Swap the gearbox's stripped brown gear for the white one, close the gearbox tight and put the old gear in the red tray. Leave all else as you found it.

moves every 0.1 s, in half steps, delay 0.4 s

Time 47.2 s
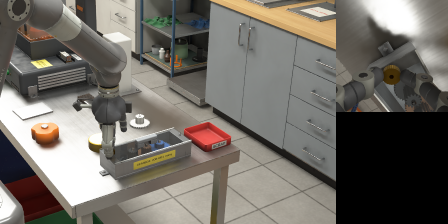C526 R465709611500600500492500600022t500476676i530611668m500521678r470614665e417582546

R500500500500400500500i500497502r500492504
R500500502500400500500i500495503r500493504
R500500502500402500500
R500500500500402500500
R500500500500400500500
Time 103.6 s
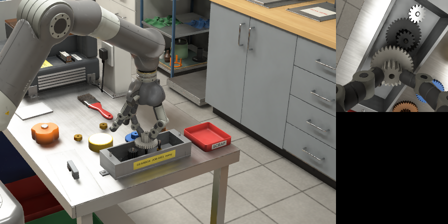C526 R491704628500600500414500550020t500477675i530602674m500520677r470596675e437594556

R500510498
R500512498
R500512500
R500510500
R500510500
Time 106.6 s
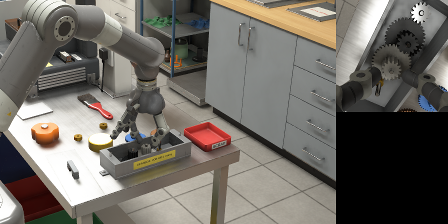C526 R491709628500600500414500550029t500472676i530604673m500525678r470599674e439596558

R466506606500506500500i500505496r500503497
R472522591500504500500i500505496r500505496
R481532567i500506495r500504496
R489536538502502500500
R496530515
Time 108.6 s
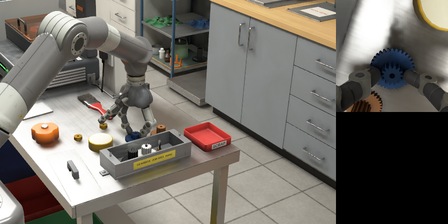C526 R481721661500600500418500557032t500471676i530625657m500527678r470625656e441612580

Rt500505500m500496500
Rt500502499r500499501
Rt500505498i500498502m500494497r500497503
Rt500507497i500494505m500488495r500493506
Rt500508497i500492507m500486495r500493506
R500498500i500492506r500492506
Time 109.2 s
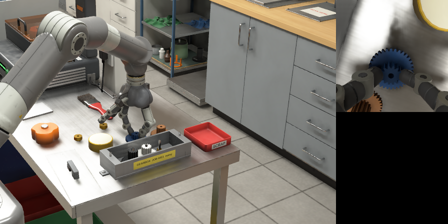C526 R481721661500600500418500557022t500475676i530625657m500521678r470625656e441612580

R500486500i500492506r500492506
R500468498i500492506r500492506
R505450491500498500500i500492505r500492505
R515440480500496500500i500492505r500492505
R531442460500496500500i500493504r500492505
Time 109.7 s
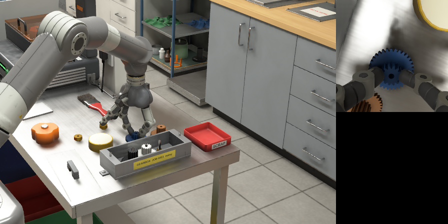C526 R481721661500600500418500557020t500476675i530618663m500520677r470618663e441612580

R544450440500494500500i500492504r500492505
R557464426500494500500i500493504r500492505
R560480419498494502500i500493503r500494503
R555492426498494500500i500494503
R545500442500494500500
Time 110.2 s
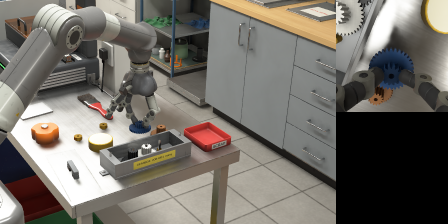C526 R486707655500600500416500555020t500476675i530605671m500520677r470605671e440606574

R527508462i500497501r500498501
R513516480
R505512495
hold
hold
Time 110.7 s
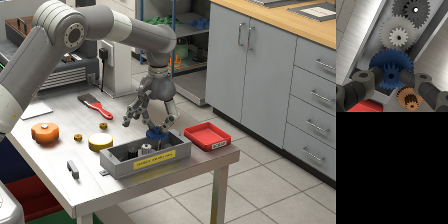C526 R500703636500600501413500550020t500476675i530596676m500519677r470597675e443601563

hold
R500500498
R500502498
R500504500
R500508500
R500510500
R500510500
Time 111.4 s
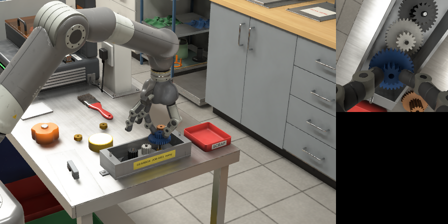C526 R501705635500600500413500550020t500476675i530594676m500519677r470596676e444601562

R500510500
R500510500
R500510498
R500510498
R500512500
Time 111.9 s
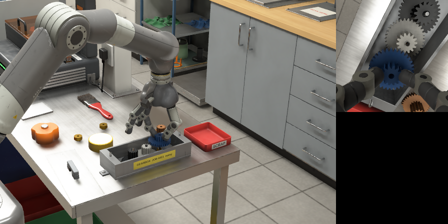C526 R501708635500600500413500550020t500476675i530594676m500519677r470596676e445602562

R500512500
R500510500
R500510500
R500510500
R500512500
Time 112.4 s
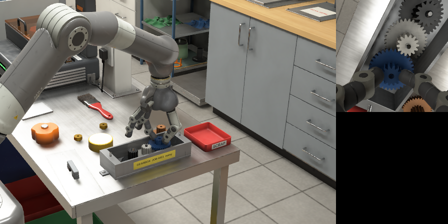C526 R501711634500600500413500550020t500476675i530594676m500519677r470596676e446603563

R500508500
hold
hold
R500500498t500506498m500491497
Rt500502499m500497499
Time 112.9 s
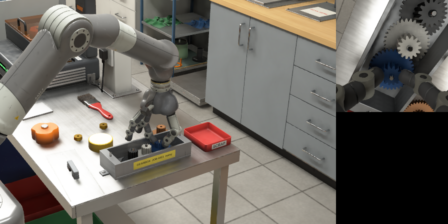C526 R501714635500600500413500550020t500476675i530594676m500519677r470596676e446604563

Rt500499500m500501500
R500498500t500498500m500502500
R500484500t500497500m500503500
R498468500t500496500m500503500
R494460497500498500500t500497500i500504498m500504500r500504498
R487462494500496500500i500515492r500516491
R463470483500488500500i500517491m500503500r500517490
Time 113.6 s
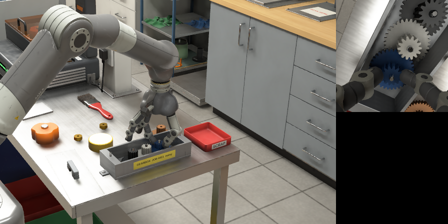C526 R501714634500600500413500550023t500475675i530594676m500521678r470596676e446604563

R436480472498476500500t500499500i500521487r500516490
R414488463500464500500i500517488r500514490
R401496455500456500500i500512491r500512491
R394498450498454500500i500507494r500508493
R391498452498452502500r500504496
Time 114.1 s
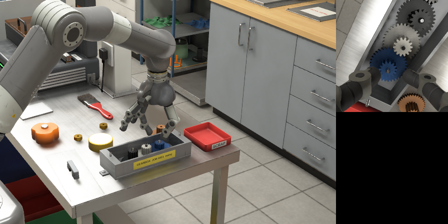C526 R497705633500600500411500546031t500472676i530606670m500526678r470608670e442598559

R393500454498452502500i500502498r500503497
R393500454500452502500r500503497
R395502454500454502500
R397506453498454502500
R414518461498462502500r500503497
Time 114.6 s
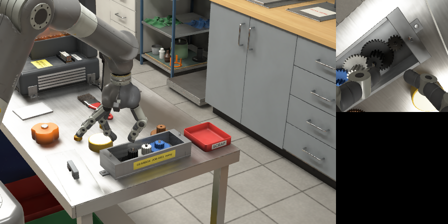C526 R470704621501600500400501507033t500471676i530623658m500527678r470621660e426585547

R433530471498472502500
R461534483498482502500r500503497
R483532494r500503497
R496520499500498500500r500503497
Rr500507494
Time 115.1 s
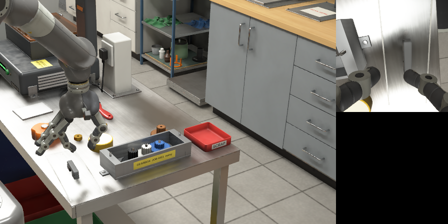C526 R443706608501600500406501465033t500471676i530624657m500527678r470620661e407578537

R500500500
Rr500507494
hold
hold
R502512500t500501500m500499500
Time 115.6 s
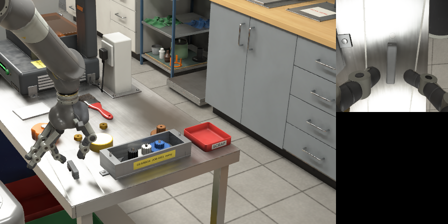C526 R437712606500600500410500457033t500471676i530624657m500527678r470617663e407578538

R502528500t500504499i500498502m500494498r500498501
R502534502t500501500i500501500m500499500r500499500
R500530502t500503499i500498502m500495499r500499501
R500522500t500501501i500501499m500500501r500502498
R502514498t500502500i500499500m500498500r500501500
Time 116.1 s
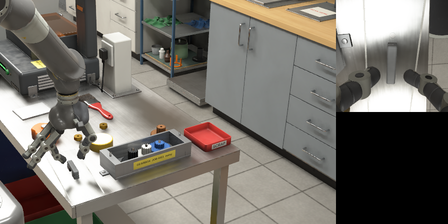C526 R437713606500600500410500457033t500471676i530624657m500527678r470625657e408578538

R500506498t500501501i500501499m500501501
Rt500502499i500500501m500497499
R500500500t500500501i500501499m500501500r500501498
Rr500501499
Rt500503501m500498501
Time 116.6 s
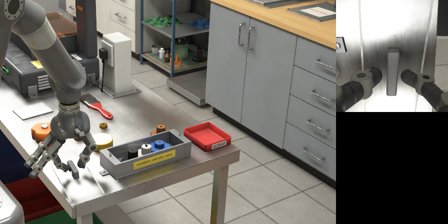C526 R438720606500600500410500457026t500474676i530623658m500523677r470623659e414580542

Rt500505500i500503497m500497501
Rt500506500
Rt500506500m500495500
Rt500506500m500495500
Rt500506500m500495500
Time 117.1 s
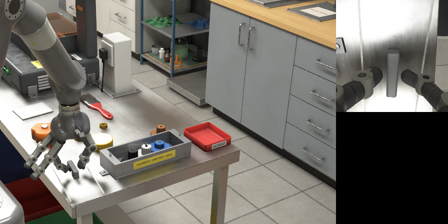C526 R438721606500600500410500457026t500474676i530621661m500523677r470624657e414580542

Rt500502499m500498499
Rt500507497i500503498m500489496r500497503
Rt500513494i500499501m500479491r500493506
Rt500517492i500495504m500474487r500493506
R500496500i500491507m500475488r500492506
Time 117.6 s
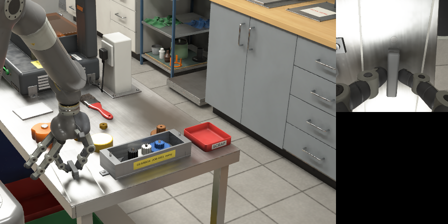C526 R438721606500600500410500457013t500482677i530620661m500518679r470625657e414580542

R500484500t500517493i500491507m500474488r500492506
R502466500500504500500t500517493i500492506r500492506
R506446503500518500500i500494504r500492505
R517430508500532500500r500492505
R536430515500546502500r500492505
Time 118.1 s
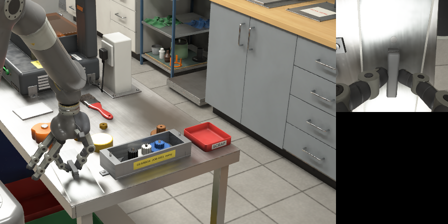C526 R438720606500600500410500457010t500483675i530615665m500516678r470616664e414580542

R558442524500558502500i500497502r500492505
R583462533500566500500
R600478541498572500500
R607490544500576500500
R609494544500576498500
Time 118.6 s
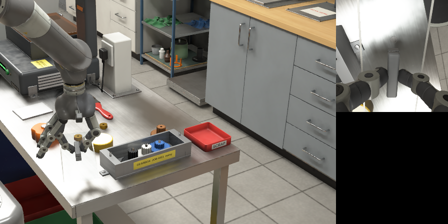C526 R442706608500600500402500479010t500483675i530607670m500516678r470606671e406578537

R607496542500574498500i500501499
R603498543500572498500
R592502538502562498500
R573506531502546498500i500497501
R547510518502526498500
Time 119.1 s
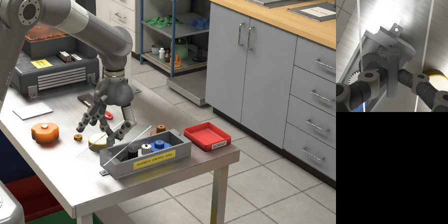C526 R471699620500600499415500552010t500483675i530605672m500516678r470600675e422583545

R523516509i500495502
R508510503502502498500i500495503
Ri500494503
R498498500
R498498500500498500500
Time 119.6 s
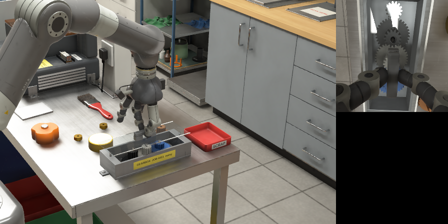C526 R490701627499600499445500583010t500483675i530603673m500516678r470600675e436593556

hold
R500500500
hold
R500502498
R500502498
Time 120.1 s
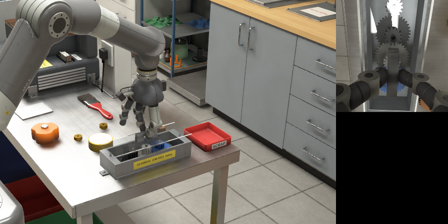C526 R491702628500600500445500584010t500483675i530596676m500516678r470600675e436593556

R500506498
R500508500
R500508500
R500508500
R500510498
R500510500
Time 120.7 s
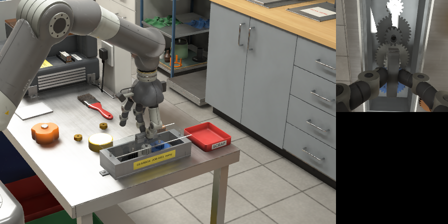C526 R491703628500600500445500584010t500483675i530596676m500516678r470600675e437593556

R500508500
R500506500
R500504498
hold
hold
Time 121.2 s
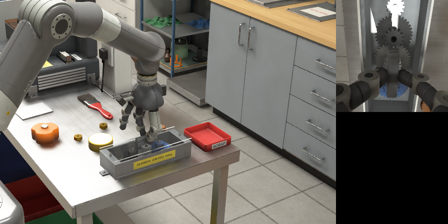C526 R492706628500600500445500584010t500483675i530596676m500516678r470600675e437594557

hold
Rt500508497i500499500m500486495
Rt500501500i500501500m500499500
Rt500499500i500501500m500501500
R500498500t500497500m500503500
R498484500t500496499i500499500m500503499
R498468502t500491499i500507496m500507499r500507496
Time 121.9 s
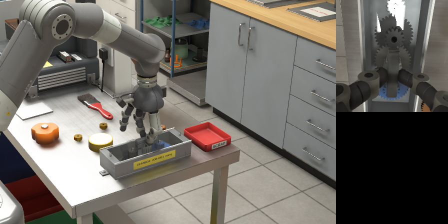C526 R492707628500600500445500584011t500483676i530595676m500517678r470600675e438595557

R493460509t500491500i500516491m500508500r500514491
R486464518500496500500i500522486r500518488
R469474542500488500500i500516489r500517488
R452482565500482500500i500513490m500501500r500512491
R439492583498478500500i500508493r500507494
R432498592498474500500t500499500i500506495
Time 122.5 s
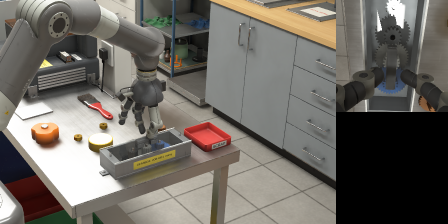C526 R491701628500600500445500584026t500475675i530603673m500524678r470605672e436593556

R430500594500472500500r500502498
R428500592502470500500
R428500592502470500500r500501499
R430504592500472500500
R439520583500474500500
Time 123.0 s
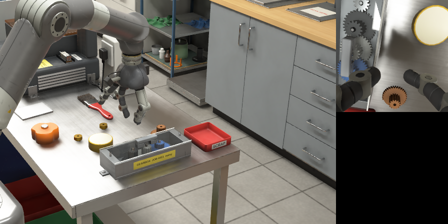C526 R477697647500600499431500573032t500471676i530623658m500527678r470623658e434596564

R447538572502476500500
R462556549502480500500
R478566531502482500500
R490560515502488502500
R497542504
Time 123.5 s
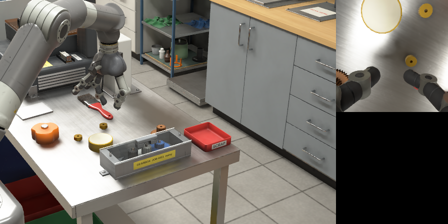C526 R460698670500600499415501553033t500471676i530625657m500527678r470624657e431605580

R500520498
hold
hold
R502514500
R502528498
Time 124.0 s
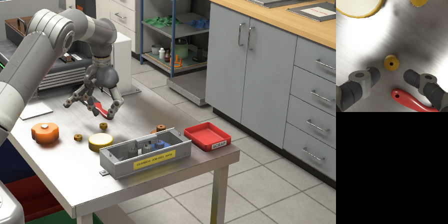C526 R452714680500600499408500539033t500471676i530625657m500527678r470624657e432614588

R502534498
R500530500
R500522500
R500514500
R500506500
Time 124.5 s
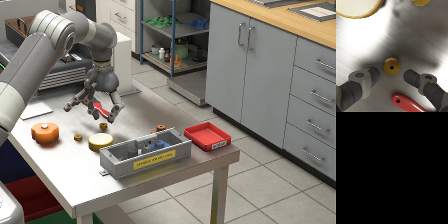C526 R452718680500600500408500539033t500471676i530625657m500527678r470624657e433615589

hold
hold
Rt500504500m500496500
Rt500507500m500493500
Rt500503499i500498501m500496499r500499501
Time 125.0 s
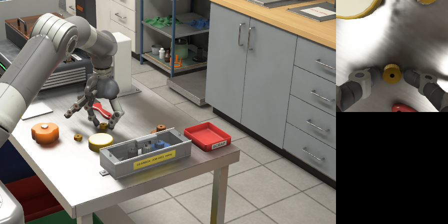C526 R452723680500600500408500539033t500471676i530625657m500527678r470624657e434617590

Rt500503500i500500499m500498500r500500499
Ri500501500m500497499r500499500
Rt500505499i500498502m500492498r500497503
Rt500508497i500495504m500487496r500495505
Rt500509497i500493506r500492506
R500498498i500492506m500488496r500492506
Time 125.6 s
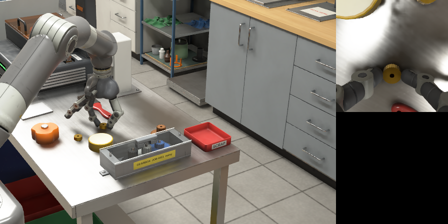C526 R452723680500600500408500539025t500475676i530623658m500523678r470624658e434617590

R500486498i500492506r500492506
R504474497i500492506r500492505
R517470492500498500500i500492505r500492505
R536472483500494500500i500492505r500492505
R560472470500490500500i500492505r500492505
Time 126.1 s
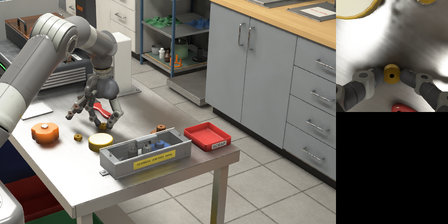C526 R452723680500600500408500539021t500476675i530618662m500521677r470616664e434617590

R579472457500486500500i500492505r500492505
R590474450500482500500i500492504r500492504
R596476449500480500500i500492504r500494503
R598476448500480500500
R598476448498482500500i500496502r500496501
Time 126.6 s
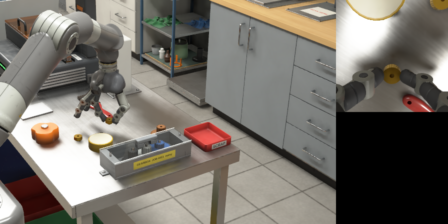C526 R460716676500600500406500535021t500476675i530606670m500521677r470605671e436614586

R598476446498482500500
R598478448500480498500
R598478448500480498500
R592480451500482500500
R579486457500486500500
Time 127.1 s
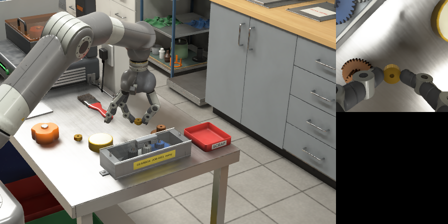C526 R483710663500600500402499519021t500476675i530596675m500521677r470597676e446612576

R564496465500490500500
R539504479
R519512491
R508510497500500498500
hold
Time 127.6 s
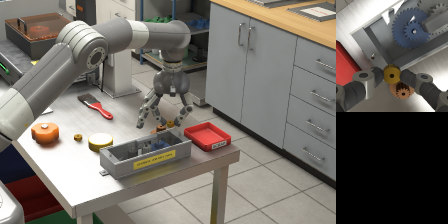C526 R512704648499600500400499500021t500476675i530595676m500521677r470594676e455616569

hold
hold
hold
hold
hold
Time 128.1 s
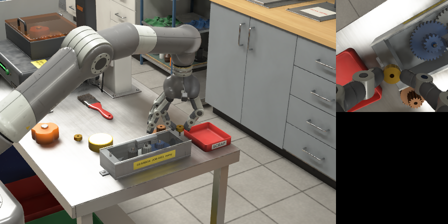C526 R517705645500600500400500498021t500476675i530595676m500521677r470594676e457618569

R500500502
R500504502
R500508500
R500510500
R500510500
R498508500
hold
R500500500
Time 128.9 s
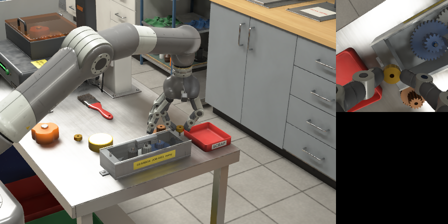C526 R517706645500600500400500498021t500476675i530595676m500521677r470594676e457619569

hold
hold
R500500500500510500500
R500500500500526500500
R500500500500558500500
R500500500500586500500
